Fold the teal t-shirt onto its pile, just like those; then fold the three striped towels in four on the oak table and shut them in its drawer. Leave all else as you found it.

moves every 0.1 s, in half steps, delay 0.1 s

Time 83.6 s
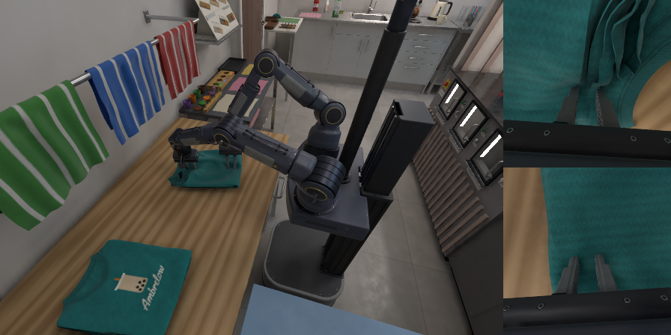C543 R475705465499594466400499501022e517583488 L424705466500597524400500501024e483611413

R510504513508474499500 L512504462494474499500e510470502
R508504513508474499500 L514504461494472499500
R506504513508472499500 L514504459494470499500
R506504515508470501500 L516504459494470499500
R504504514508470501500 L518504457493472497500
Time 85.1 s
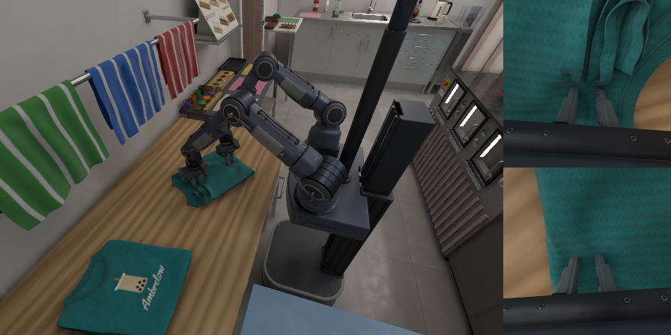C543 R474706473510599489428499430022e515584482 L437705438492599508428500430024e492590414

R486504504507472505497 L527504466495472497500
R486506502507472505500 L527504468495474497500
R488506500505474505500 L526504470495474495500
R488506500505476505500 L526504474497476494500
R488506500505478505500 L524504474497476494500
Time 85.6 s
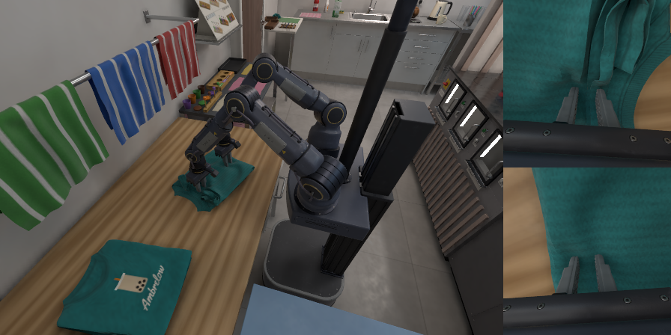C543 R471706473508600495445500417022e514585481 L442705431494600504444500417024e495586415

R488506498505478505500 L525504476497478496500
R490506498503480506500 L523504478497480496500
R490506498503484506503 L521504481497482496500
R490506498503486504500 L518504483497486496500
L513504490498492498500
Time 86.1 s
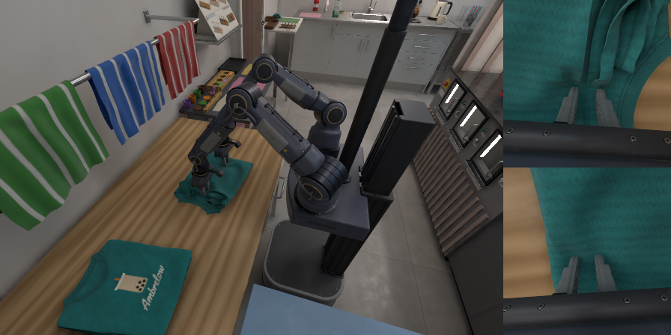C543 R468706473504600498462499407022e514585480 L448705426497600502463500407024e496584415

R498506498502496502500
hold
hold
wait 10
R498506498502494502500 L511504492500492498500
R493506497502488502500 L518504487499486496500e505502509
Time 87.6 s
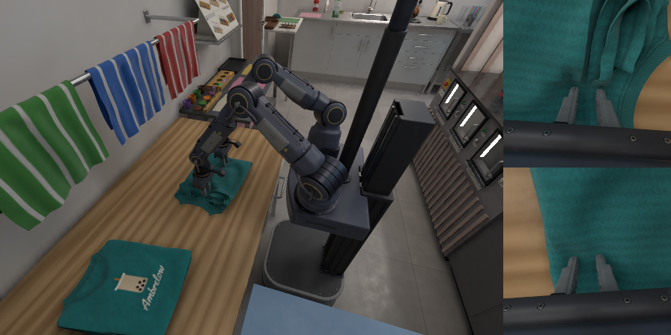C543 R467706473503600498467499406024e514585480 L449705425497600501466500406024e497584415

R489506496503484504500 L522504485497484496500e508502511
R489506496503482504500 L522504485497484496500e505500507
R489506494503482506500 L524504482497480496500
R487506492503480506500 L526504482499480496500
R487506492503478506500 L528504482500478498500
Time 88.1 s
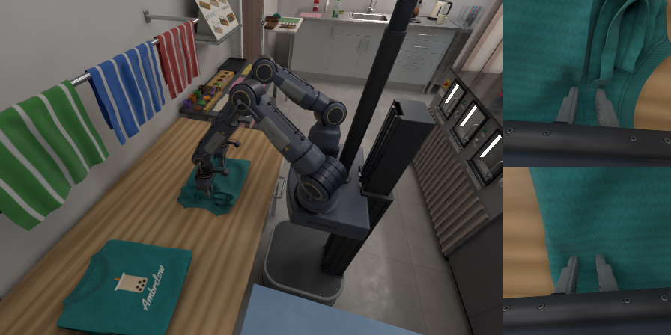C543 R464705472500600499479499402024e513586480 L453705422499600500479500402024e499583416

R484506490503478506500 L530504481500476498500
R484506488501476506500 L532504481498476498500
R484506486501476506500 L532504481497476496500
R483506484501474506500 L534504481499474496500
R483506482501472506500 L534504483499472496500
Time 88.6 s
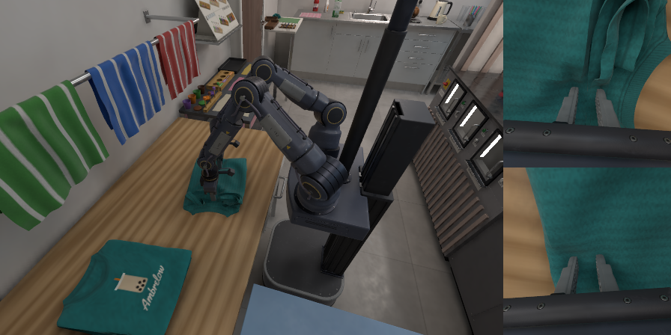C543 R460705469496600499499499400024e513587480 L460705418500600500499500400024e501580416

R481506479501472506500 L534504483500472498500
R481506479501472506500 L536504484500472498500
R480504477501472506500 L536504484499470496500
R482506476499470508500 L536504486499470496500
R482506472499470508500 L536504486499470496500
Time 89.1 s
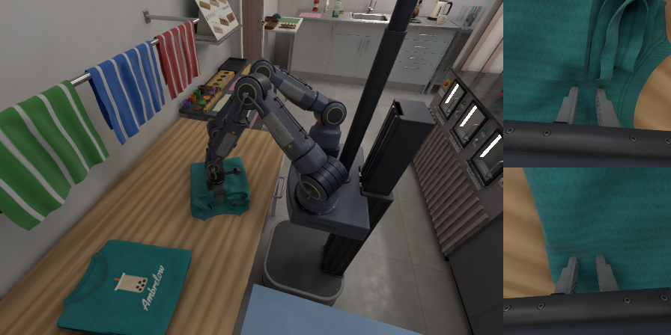C543 R455705465492600497524499403024e511589481 L467705415502600501524501403024e503577416

R482504472499470506500 L537504488499470496500
R481506468499468506500 L537504488499468496500
R483506466497468507500 L537504490500468498500
R485504466497470507500 L537504490500470498500
R486506464497470507500 L535502493499470496500
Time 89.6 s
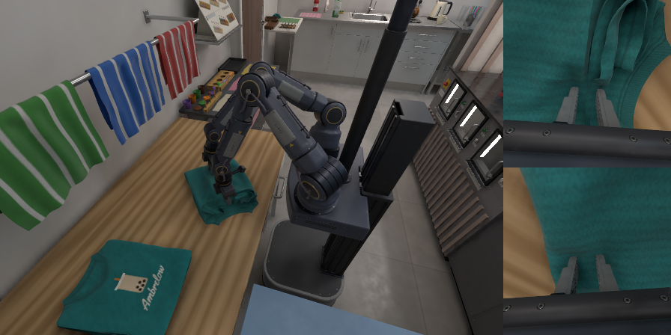C543 R451705458488599493547499412024e510592482 L474705413503600502546501411024e505575416

R488506461497470507500 L537502492499470496500
R492504459497470507500 L539504492502470498500
R496504460497472507500 L539504492502470498500
R500506458497472507500 L539502492501470496500
R504506457497470505500 L542502496499472496500
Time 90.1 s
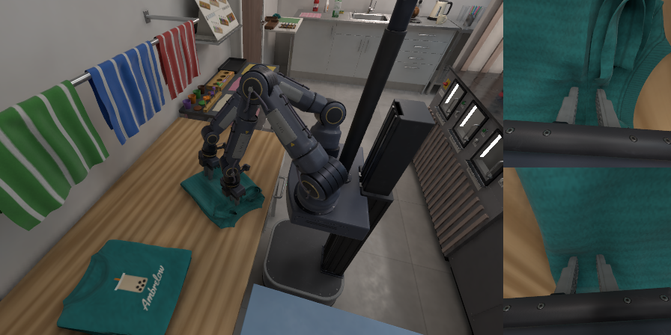C543 R448705448486598486569500428024e509595483 L483705412503600504570501428024e507573414

R506506457497472505500 L540504496500472498500
R506506457495472505500 L538504496502472498500e502498498
R508506456494474503500 L536502495502474498500e499498494
R508506458496476503500 L534502497502476498500
R508506460496476503500 L532504497500476498500
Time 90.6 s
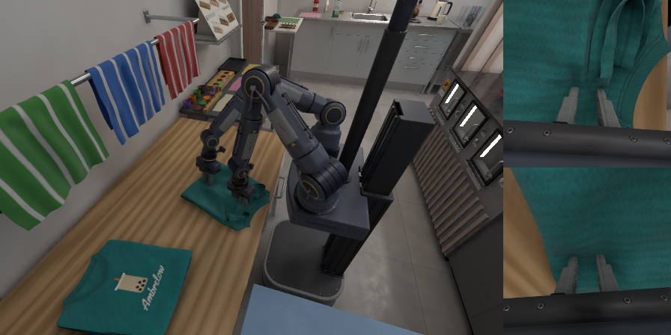C543 R449705438487597478585500447024e507598483 L492705411503600506585501447024e508571413

R510506460496478503500 L530504497502478498500
R509506464496480503500 L528502498502478498500
R511506464496480503500 L526502498502480498500
R509506468496480503500 L522504499500482498500
R512506470496482503500 L522504499500484498500
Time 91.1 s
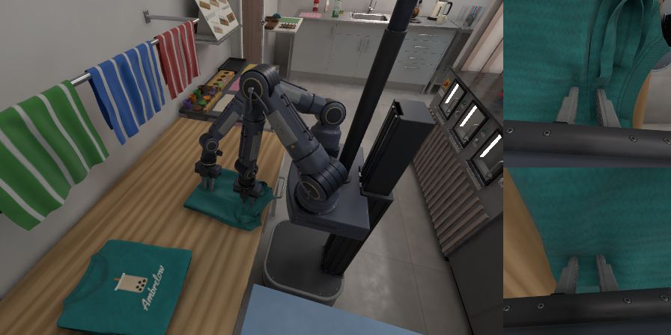C543 R450705429490596473593500464024e506601482 L498705411502600508593501464024e507569408

R510506474498486500500 L520502499500486498500
R507506483498492500500 L514502500502490498500
hold
R504506497
hold
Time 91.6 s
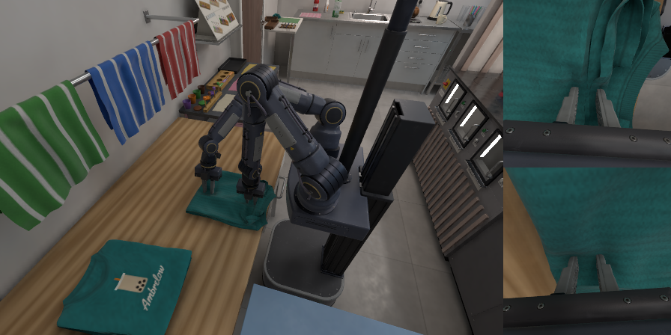C543 R452705425492595470596500473024e506603482 L501705411502600508597500474024e505569405

hold
L512504496500500500540
R504506497 L519504493500500500540
L525502492500500498540
R504506497500500500497 L525502492500500498540
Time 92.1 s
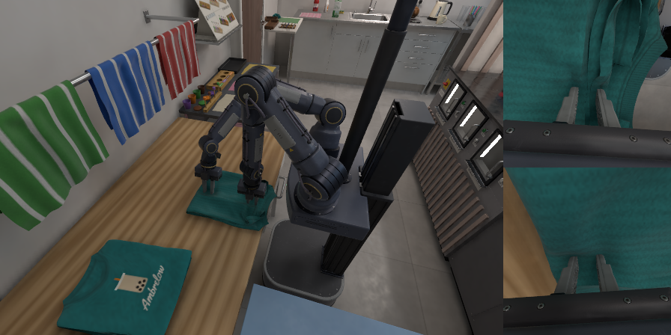C543 R452705425492595470596500473024e506603482 L502705411502600508597501474024e503569401

L525504492500500498540
R504506497500500502490 L521502493500500498540
R504506497502500502497 L515500494500500500540
R502506500502500502508 L506502499500500500529
R500506502 L502502500
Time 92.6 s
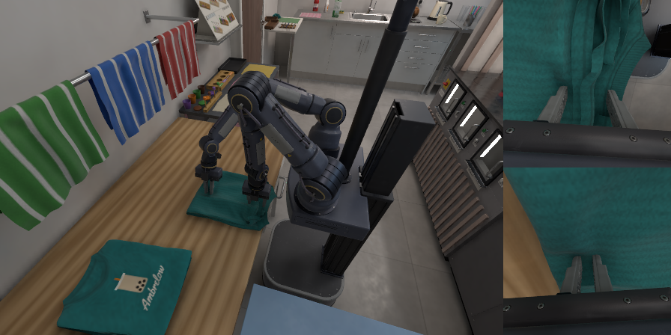C543 R452705424492595470596500473015e506603482 L507705409502600508596500474061e500569393

hold
hold
R504506499
L502502500
hold
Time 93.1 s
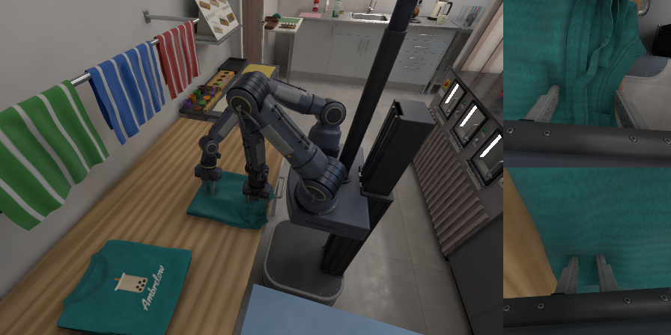C543 R452705424491595470596500473024e506603482 L507705409502600508596500474076e499570393

hold
hold
R507484503504500499500 L502484498498500500500
R511462504506500497500 L501466496496502501500
R518440509510500497500 L498446498494502503500e642452622
R524434513512502496500 L497440496492502503500e640464598
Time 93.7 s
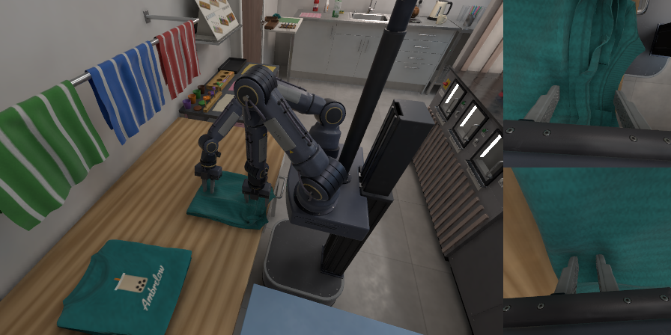C543 R452702425492596472596500473024e507600481 L507702408502600507596500473076e508565402

R528446514514502498500e520454497 L495448491490502503500e613480564
R535468515514502496500e518464497 L490460485490502503500e579492541
R545488517514500496500 L481480483492500501500e531500520
R557496518512500496500 L475492480496500501500e492504503
R570502522512500496500 L465502471e466506491
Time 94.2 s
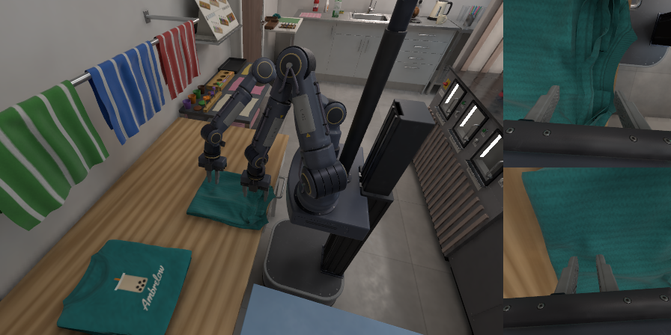C543 R460691429495598483596500472024e512588480 L504691406500600500596500472076e532560418

R580502520514500496500 L456502464
R588504523513500494500 L449504457
R590504521511500494500 L447504455
R592506520510500497500 L445506456
R590506519510500497500 L443506456
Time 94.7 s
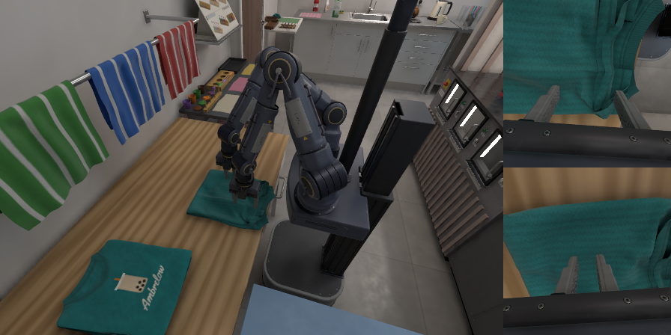C543 R480692435498600493596500472024e519578479 L493692397500600500596500472076e522562413

R577504517510500497500 L452508461
R563504515508500497500 L461506468
R540504508 L477504483
hold
L502500500
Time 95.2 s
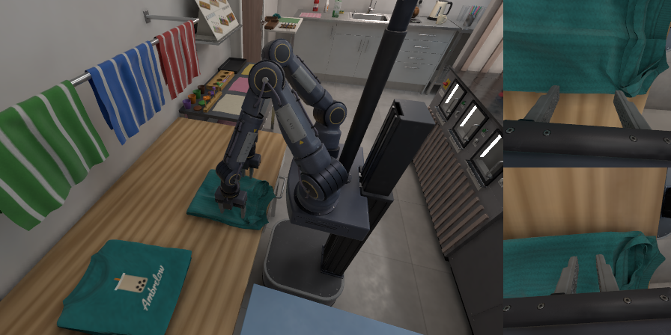C543 R497693439500600500596500472024e525571475 L482693387500600500596500472076e512565408

hold
hold
R502498500
L502498502
hold
L502498502
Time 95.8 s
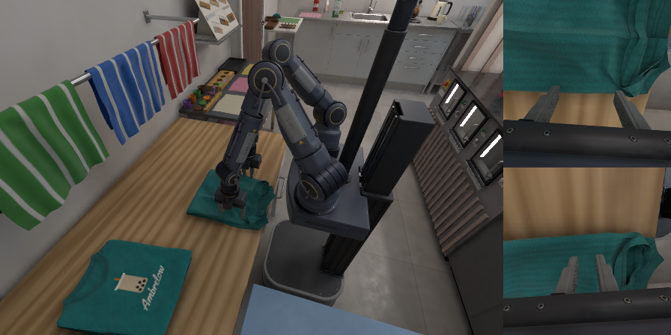C543 R497693439500600500596500472024e525571475 L482693388500600500596500472076e512565408

hold
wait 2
R502506500500500500490 L502506500500500500460
R504512499 L504514499500500500460
R504520501 L504520499500500500460
R506524501 L504522499
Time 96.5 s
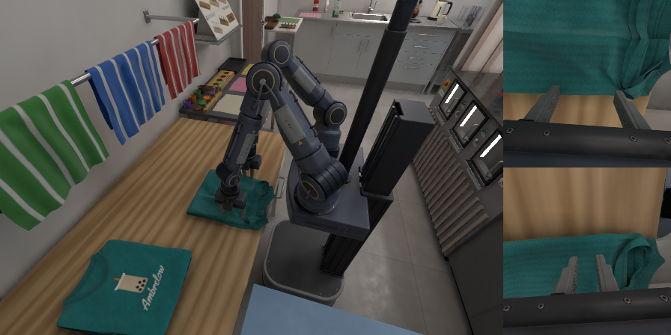C543 R497695439500600500596500472020e524571475 L482695388500600500596500472076e511566408

R507528503 L504526499500500500460
R506528501 L506528499500500500460
R507528503 L506528497500500500471
R506526501 L504526497
R507522503 L504522499
